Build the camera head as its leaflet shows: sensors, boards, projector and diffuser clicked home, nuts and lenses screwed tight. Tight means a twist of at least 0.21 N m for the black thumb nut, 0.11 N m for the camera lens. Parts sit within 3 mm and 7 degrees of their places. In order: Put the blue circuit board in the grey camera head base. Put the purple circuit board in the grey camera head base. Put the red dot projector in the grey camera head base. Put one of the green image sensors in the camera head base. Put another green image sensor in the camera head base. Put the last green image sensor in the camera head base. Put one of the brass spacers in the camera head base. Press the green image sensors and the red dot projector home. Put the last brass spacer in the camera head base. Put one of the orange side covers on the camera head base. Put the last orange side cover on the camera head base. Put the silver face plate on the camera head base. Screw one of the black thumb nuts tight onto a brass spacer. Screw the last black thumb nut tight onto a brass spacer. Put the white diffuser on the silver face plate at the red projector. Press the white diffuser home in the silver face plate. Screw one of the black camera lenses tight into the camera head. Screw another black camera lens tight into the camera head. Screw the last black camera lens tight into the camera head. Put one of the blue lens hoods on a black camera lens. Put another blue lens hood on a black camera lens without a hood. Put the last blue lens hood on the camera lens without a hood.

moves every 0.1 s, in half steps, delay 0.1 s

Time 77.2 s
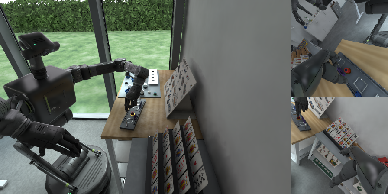C533 R423604331501600500599499515096t515488623i521606624m504606625r487607622l472604602e349608301 L473641439500600500556500583062t515505625i518399626m505456586r490459566l478460559e449603522

Li497495498m501500489
Lm501500495
hold
L500494520500498500500t500495501i500505501m500500499
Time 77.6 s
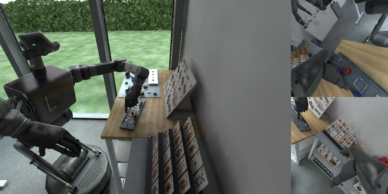C533 R423604331501600500599499515096t515488623i521606624m504606625r487607622l472604602e349608301 L473641439500600500556500583071t515512623i515396624m506456575r490459566l478460559e449603522

L504488551499496498500t500489501i500510501
L507482583498494496500t500487501i500512501
L509478601496492495500t500488500i500508499
L510476610496490495500t500488500i500508499e451492571
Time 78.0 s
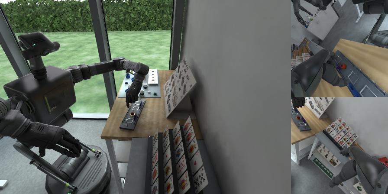C533 R423603331501600500599499515096t515488623i521606624m504606625r487607622l472604602e349608301 L475638453502600498553500585050t515498624i515410626m506456574r490459566l478460559e443603532

L510476614498490496500t500488500i500510500
L509478612498492496500t500488500i500512500
L509484612498492496500t500489500i500512500
L510488614498492496500t500491500i500511500
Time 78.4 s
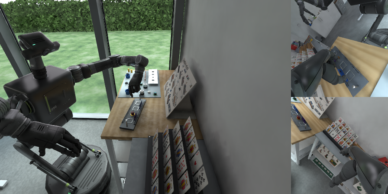C533 R423603331501600500599499515096t515488623i521606624m504606625r487607622l472604602e349608301 L477634475505600496548501588028t515483624i515423626m506456574r490459566l478460559e433602545

L510492614500490496500t500493500i500505500
L510498614499490494500t500498500i500504500
L511506611498490495500i500501500
L510512610498492496500t501496499i501507499m500500499r500500499
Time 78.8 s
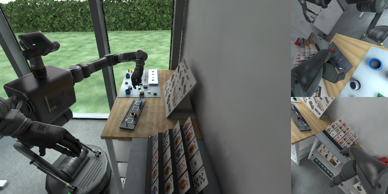C533 R423603331501600500599499515096t515488623i521606624m504606625r487607622l472604602e349608301 L480634498509599495542500591020t515478625i515429626m506456574r490459566l478460559e423603554

L510518610500492496500t501498500i500501500m500501500r500501500
L509518610500492496500t501496499i500504499
L509518610499490494500t500501500i499498500m500500501
L509518610499490494500
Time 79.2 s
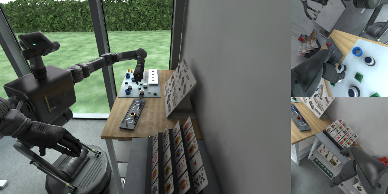C533 R423603331501600500599499515096t515488623i521606624m504606625r487607622l472604602e349608301 L483638520512599495536501593015t515474624i516433625m506457574r490460566l478460559e416603558

L509520610499492494500
L509522601500492496500
L507524583500494496500
L505520555501496497500
